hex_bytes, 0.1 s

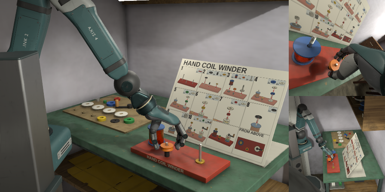R 55 436 915, 0 100 0, 100 0 5, 48, tips 15 15 124, 24 78 125, 6 78 125. Base. Camera 495, -1 29 96, 100 4 0

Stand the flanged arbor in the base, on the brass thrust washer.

800800773800800800807800800800800800800800800800800800800
